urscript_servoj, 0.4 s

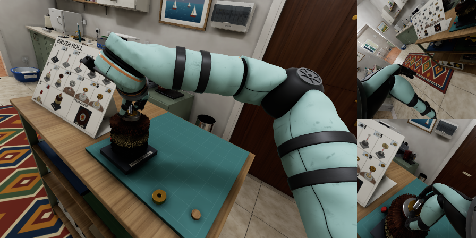R joints 132 62 -92 98 -141 114 -90, 629 -177 1018, 30 17 -94, 50 -87 0, 17, tips 14 19 91, 14 58 92, 5 38 56. L joints 13 102 68 127 160 -134 102, 343 319 1099, 0 0 -100, -100 0 0, 81, tips 13 10 103, 18 -89 104, 3 -90 105. Torso joints 115. Base. Head -33 14. Camera 241 -50 1240, 70 -53 -48, -52 -84 17
servoj([2.3048, 1.0841, -1.6106, 1.7132, -2.4561, 1.9823, -1.5688]) # right
rq_move(202) # right
set_thumb([0.014, 0.019, 0.091]) # right
set_index([0.014, 0.058, 0.092]) # right
set_middle([0.005, 0.038, 0.056]) # right
servoj([0.2340, 1.7812, 1.1788, 2.2146, 2.7980, -2.3447, 1.7763]) # left
rq_move(0) # left
set_thumb([0.013, 0.010, 0.103]) # left
set_index([0.018, -0.089, 0.104]) # left
set_middle([0.003, -0.090, 0.105]) # left
set_torso([0.115])
set_base([0.000, 0.000, 0.0000])
set_head([-0.5788, 0.2393])

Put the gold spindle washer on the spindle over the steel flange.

servoj([2.3034, 1.0837, -1.6107, 1.7131, -2.4561, 1.9817, -1.5680]) # right
rq_move(164) # right
set_thumb([0.013, 0.010, 0.090]) # right
set_index([0.013, 0.068, 0.092]) # right
set_middle([0.005, 0.037, 0.058]) # right
servoj([0.2342, 1.7821, 1.1787, 2.2140, 2.7979, -2.3445, 1.7761]) # left
